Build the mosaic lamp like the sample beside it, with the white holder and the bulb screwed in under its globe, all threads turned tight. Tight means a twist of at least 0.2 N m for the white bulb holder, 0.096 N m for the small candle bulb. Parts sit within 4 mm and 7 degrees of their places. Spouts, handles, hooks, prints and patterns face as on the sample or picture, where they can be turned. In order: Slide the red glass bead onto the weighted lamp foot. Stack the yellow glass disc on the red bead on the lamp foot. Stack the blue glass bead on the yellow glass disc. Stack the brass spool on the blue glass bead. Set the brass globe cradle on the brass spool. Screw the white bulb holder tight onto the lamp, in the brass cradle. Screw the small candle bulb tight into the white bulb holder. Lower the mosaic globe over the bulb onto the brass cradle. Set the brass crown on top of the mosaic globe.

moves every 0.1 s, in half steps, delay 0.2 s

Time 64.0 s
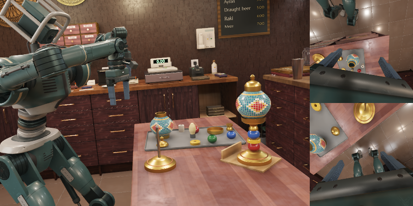C510 R462545527500600500466500406110e421500465 L458529609501600499534500594110e424481676

hold
B502500495
B506499482
B511497464
B516495448
B519494437
B521494432
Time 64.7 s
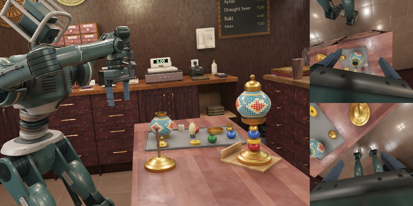C510 R462545522500600499461499408110e418500461 L462529603501600499538501592110e432481672

B521494433
B519495440
B515496450
B510497466
B505498484
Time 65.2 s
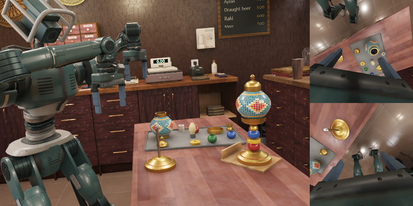C510 R457546491500600500440500420110e401500445 L478529570500600499560500580110e463480647

hold
hold
hold
hold
hold
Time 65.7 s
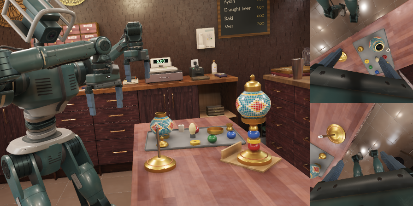C510 R455545486500600500436500423110e396500441 L479529564500600499563500577110e470480639

L513500506498488500460
L527504513496474499460
L545520522491456498460
L556538526489442498467
L563554529488432500500
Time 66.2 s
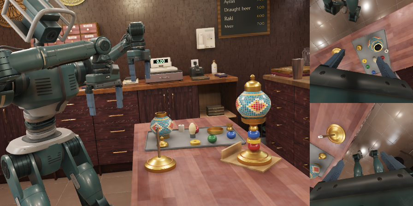C510 R455545486500600500436500423110e396500441 L483529566501600497553502585091e470483640

L565562528486426503500
L562566527486426503500e524680506
L560568527486428503500e512680489
L560568527485428505500e485630499
L561570531483424507500e467578510
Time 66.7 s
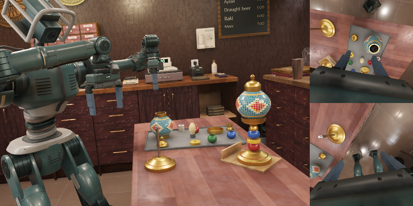C510 R455545486500600500436500423110e396500441 L499544573504599486494514599062e474514646

L561570531483424509500e466554513
L563570529484424511500
L562570527482426514500
L560570527480428514500
L561570529481428516500
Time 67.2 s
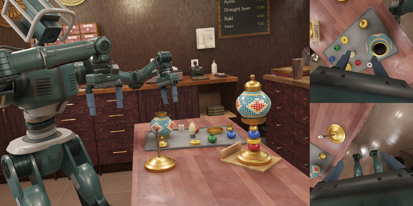C510 R455545486500600500436500423110e396500441 L514560579508597476437523574062e468537648

L561570529481428518500
L562570527479428520500
L560570525479430520500
L558564523479436520500
L551554523481442520500
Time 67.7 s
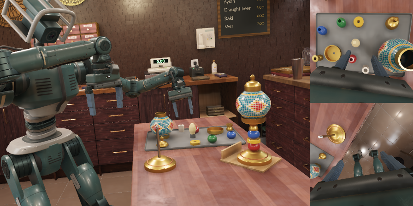C510 R455545486500600500436500423110e396500441 L531581587511593464402516509062e463549646

L540540519487456515500
L529526513492470510500
L516512507495486505500
hold
hold
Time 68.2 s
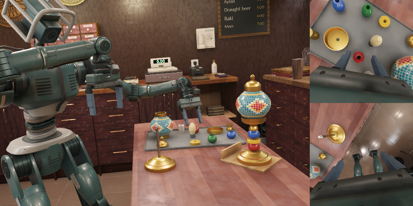C510 R455545486500600500436500423110e396500441 L542592592514589457405500468062e464554642

hold
hold
L500510500
L502522502
L502534502
L502538502e494518489
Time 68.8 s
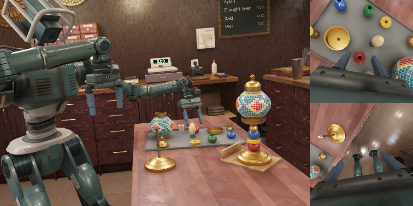C510 R455545486500600500436500423110e396500441 L542593592514589457405500468062e464554641

L500534502
L500524500
L500514500
hold
hold
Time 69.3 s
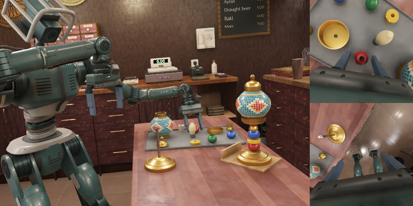C510 R455545486500600500436500423110e396500441 L543600593514589457405500468062e463558639

hold
L500500500500500500474
hold
hold
hold
hold
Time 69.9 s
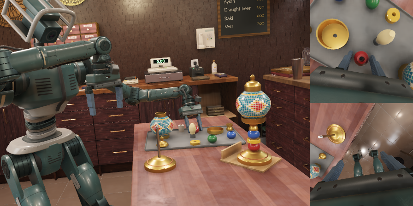C510 R455545486500600500436500423110e396500441 L543602593514589457405500468047e463558639

hold
hold
L500500500500500500496
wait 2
L500492500
L500478500500498500500
L500458498502490502500
L495440493505478507500
L488424478509466513500
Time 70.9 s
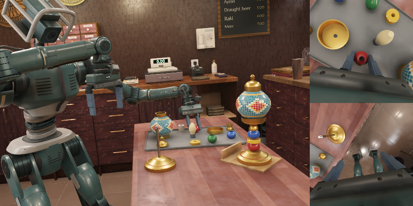C510 R456545486500600500436500423110e396500441 L543600593514589457405500468039e463557640

L477418458511456514500e522476500
L470420439511450514500
L463428426511446512500
L460436420510446510500
L457444415510446508500
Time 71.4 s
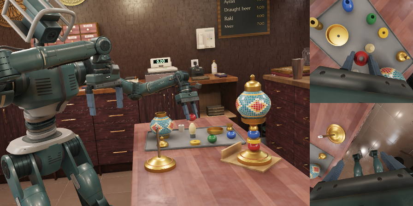C510 R455546486500600500436500423110e396500441 L538582585517594469420495440039e468551640

L456452411509446506500e557482446
L453458407507444505500e559480436
L453462407507444503500e558482423
L453464407506444501500e557484407
L453468407508446498500e554480398
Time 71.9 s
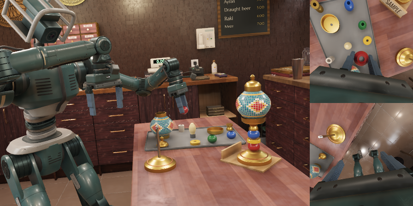C510 R455545486500600499436500423110e396500441 L527568562521597487458497409039e481545629

L453472405507448497500e550462403
L453476405505448495500e547436405
L453480407505446493500e541418405
L453482405506446491500e531416396
L453484403506446489500e518420380
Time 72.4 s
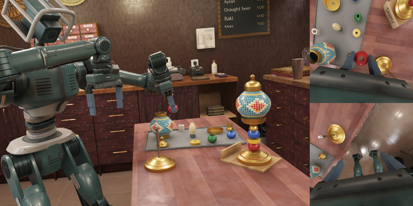C510 R455545486500600499436500423110e396500441 L514561538525597505505504400039e495537604

L452488401505446485500e503432377
L453492403505446483500e488440374
Re500498500 L451498406503450483500e474446377
L455502413503454483500e464448389
L464504428501462485500e461450404
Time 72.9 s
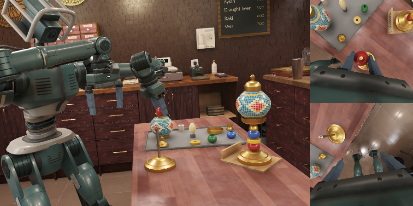C510 R456545486500600500436500423110e396500441 L503558515528594521547506412039e497518573

L476504450500472488500e469466433
L486502470498484492500e480478461
L493506487e491494483
L497502496500498500500e497498496
Le500500502
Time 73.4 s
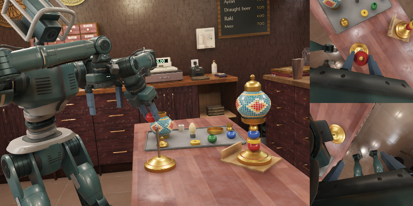C510 R455545486500600499436500423110e396500441 L493559497530589534575500434039e489507552

hold
hold
hold
hold
L510500510e504488511
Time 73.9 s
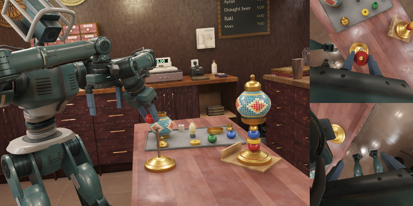C510 R455545486500600500436500423110e396500441 L493559496530589534575500434039e489507551

L518500521e509478523
L521502524e509476525
L514504522e506480519
L509506515e505488513
L506506509e501490506
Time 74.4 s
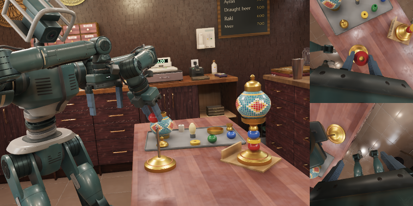C510 R455545486500600500436500423110e396500441 L496560500530589534575500434039e490504555

L503510504e498488500
L502512502e498492498
L500512500e497494496
L500514500e497494496
L500514500
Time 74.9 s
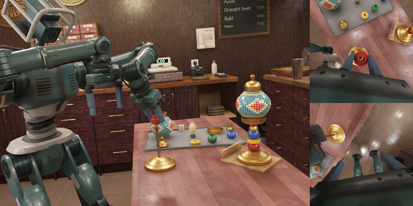C510 R455545486500600500436500423110e396500441 L497562502530589534575500434039e490501556

L500518500
L500536500
L500552500
L500568500
L500574500
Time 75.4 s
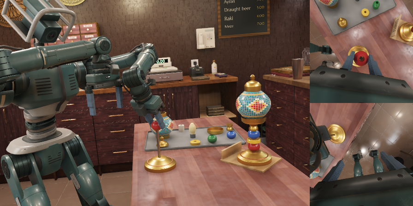C510 R455545486500600500436500423110e396500441 L497567502530589534575500434039e490502556

L498578500
L500576500
L500566500
L500552500
L500534500
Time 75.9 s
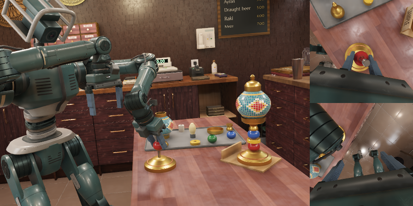C510 R455545486500600500436500423110e396500441 L497588502530589534575500434039e490513553

L498520500
L500508500
hold
hold
L500504500500500500527
L498498498
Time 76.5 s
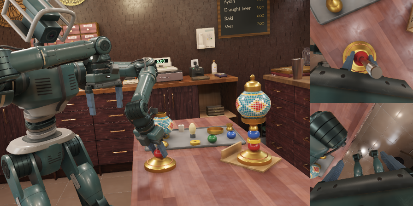C510 R455545486500600499436500423110e396500441 L497594502530589534576500434039e490517552

L495488495
L492470491
L495448497
L505428507500498502500
L525420532500494502500
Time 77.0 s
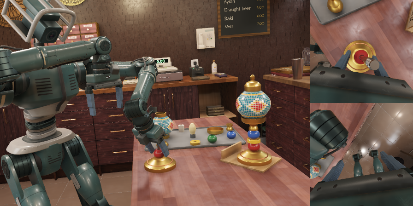C510 R455545486500600500436500423110e396500441 L496592501530589534575500434066e489516552

L541424555500494500500
L557446574500494500500
L565470585500494500500
L569498591502494500500
L570514590502494500500
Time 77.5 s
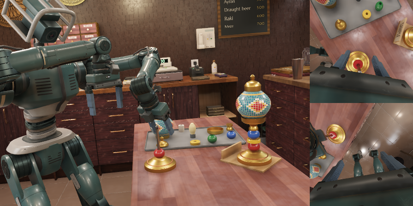C510 R455545486500600500436500423110e396500441 L504574511528589535578500437066e494506564

L568528589500494502500
L566538587500494500500
L563546584500494500500
L562552580500494500500
L557554574500494500500
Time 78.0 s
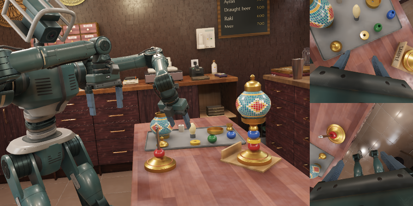C510 R455545486500600500436500423110e396500441 L522578534526589536581500442066e499507585

L549550564502494500500
L535538546
L524526530500498498500
L511514514
hold
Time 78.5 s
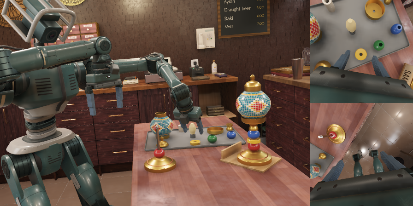C510 R455545486500600500436500423110e396500441 L535590550524589538584501446066e499513596

L500500500500500500500
hold
hold
L499510496
L499524494
L499536494
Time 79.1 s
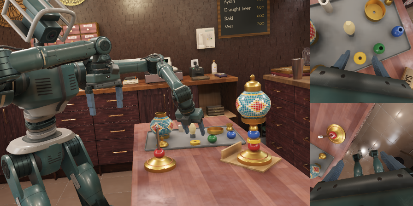C510 R455545486500600500436500423110e396500441 L537592553524589538584500446066e499514597

L499540496
L500536498
L498528500
L500514500
hold
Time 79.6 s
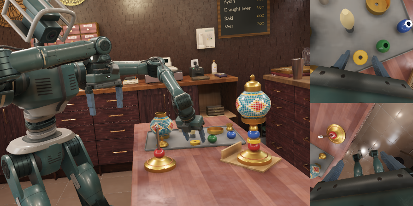C510 R455545486500600500436500423110e396500441 L537601552524589538584500446066e499518594

hold
hold
L500498500500500500474
hold
L500500500
hold
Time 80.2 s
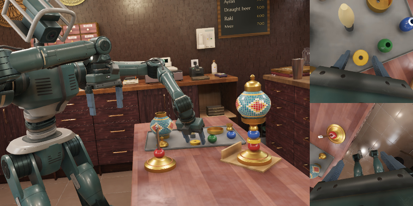C510 R455545486500600500436500423110e396500441 L537602552524589538584500446062e499519593

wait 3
L500500500500500500496
hold
hold
L500494500
L498480498500502500500
L492464491498510502500e502474508
L480450479497522505500
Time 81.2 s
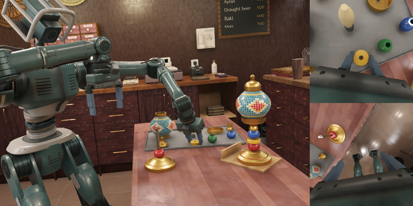C510 R455545486500600500436500423110e396500441 L537602552524589538584500446044e499519593

L465438464496536509500
L451430448494546509500
L443428440494552509500
L438430433495554507500
L436434431495554505500
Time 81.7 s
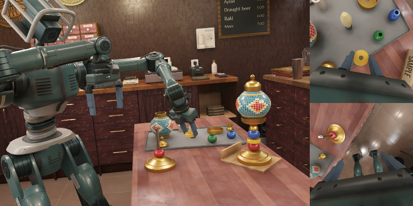C510 R455545486500600500436500423110e396500441 L532590547527591531572502431044e499511598

L433438429496554503500
L433442429496554499500e497468476
L431444426497554496500e498468468
L429448426499554496500e497468462
L428452424499556494500e495472454
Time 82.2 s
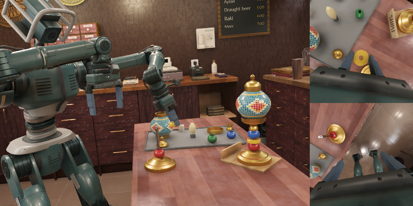C510 R455545486500600500436500423110e396500441 L515573529534593511531500405044e498503595

L431458426498552492500e492470451
L434468431500546492500
L446482443500538492500
L464498460501528494500
L479506478499516496500
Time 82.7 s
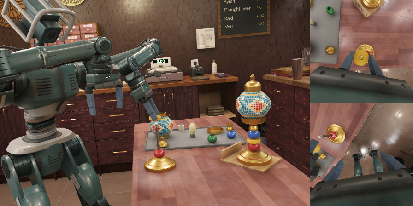C510 R455545486500600499436500423110e396500441 L495560508541591491479499402044e496496583

hold
hold
L494500499
hold
hold
hold
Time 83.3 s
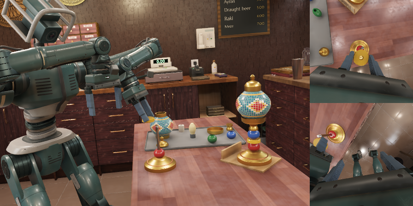C510 R455546486500600499437499422109e396500441 L490560503540590484467498406044e496496579

hold
L511500494
L526502489
L532504488
L531504490
L521504494
L514506497
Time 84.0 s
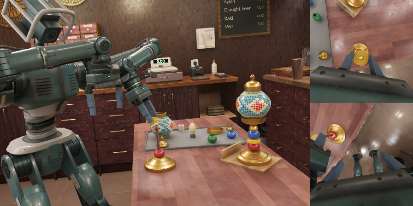C510 R456545486500600500436500423110e396500441 L494560500542589485466500406044e496496578

L506508499
L504510499
L502512500
L500514500
L500514500
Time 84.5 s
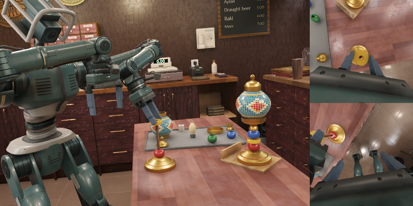C510 R455545486500600500436500423110e396500441 L497562500542589485466500406044e496498578

L500518500
L498536500
L498554500
L498570500e504530489
L500574500e501528484
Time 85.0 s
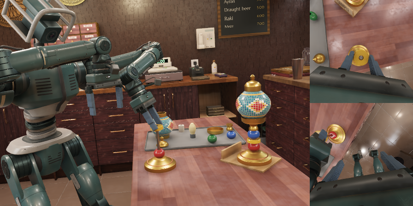C510 R455545486500600500436500423110e396500441 L497569500542589485466500406044e497500577

L500566500e502530487
L500552500e503530493
L500534500e501520494
L500522500e499508494
Le500504498
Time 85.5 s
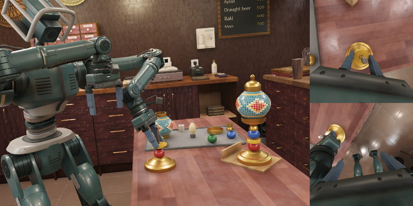C510 R456545486500600500436500423110e396500441 L497584500542589485467500406043e497508574

hold
hold
hold
R489502488 L500504500500500500520
R477500476 L498500500
R464500462 L494490501
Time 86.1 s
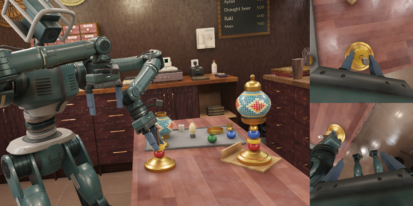C510 R455545486500600500436500423110e396500441 L497586500543589485466500406042e497510574

R459500455 L490470502
R454500452 L502450500500498500500
R454500450 L522438496500496500500
R454500450 L552438504500494500500
R454500450 L579448519500492502500
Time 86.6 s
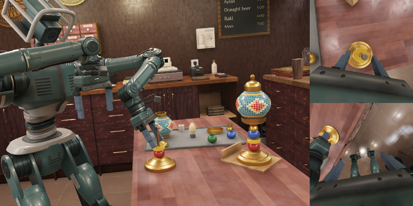C510 R447546477500600500436500423110e386502434 L496581500543589485467500406062e497507575

R456500452 L594476535500492502500e503486548
R456500452 L599500546500492500500e504498552
R454500452 L596518555500492500500
R454500450 L593528561500490500500
R454500452 L590532564500490500500
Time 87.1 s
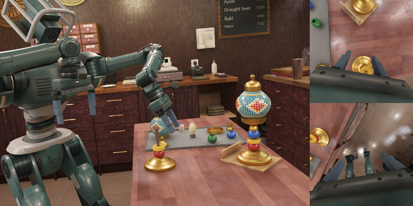C510 R434546464500600500436500423110e370504427 L516572506543589488473500404062e498503585

R456500453 L588532566500492500500
R464500462 L587532569500492500500
R477500474 L585532569500492498500e498516533
R489500486 L583532571500492498500e497514529
L582530576500492500500e497514527
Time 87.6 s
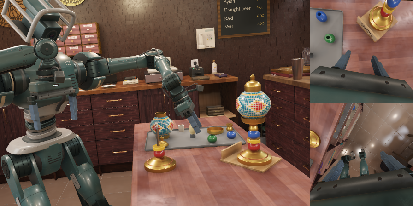C510 R423546452500600500436500423110e355506424 L540579522543590491481500402062e499509597

R500500500 L580528576500492500500
L580526578500490500500
L578524578500492498500
L574520579500492498500
L570518576500492500500
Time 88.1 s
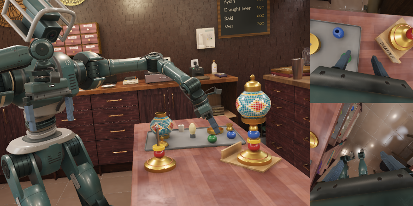C510 R421545450500600500436500423110e353506424 L561587542544590495488500401062e498513604

L562514567500492500500
L546510550
L529504533500496498500
L513502516
L505500505
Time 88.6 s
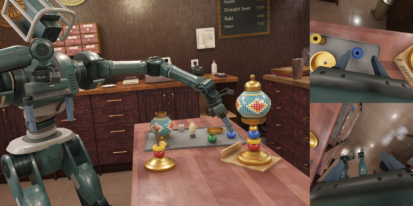C510 R421546450500600500436500423110e353506424 L578592560545589497495500400062e498518605

L500500500
hold
L500500500
hold
hold
hold
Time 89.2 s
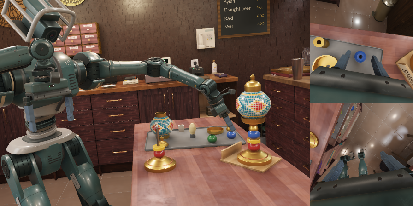C510 R421546450500600500436500423110e353506424 L580592562545589498496500400062e498519605

L500512500
L500524500
L502534500
L502538500
L500534500
L500526500
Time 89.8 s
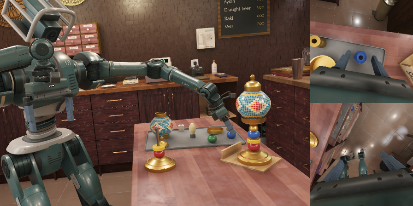C510 R421546450500600500436500423110e353506424 L581597562545589498496500400062e498521603

L500512500
L500504502
hold
hold
L500500500500500500473
hold
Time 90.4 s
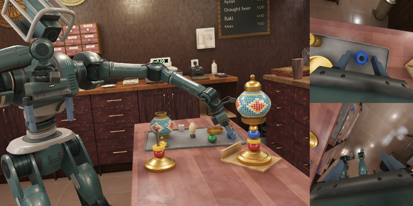C510 R421546450500600500436500423110e353506424 L581602562545589498496500400062e498524601

hold
hold
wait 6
L500498500
L500486498
L495472497e502478508
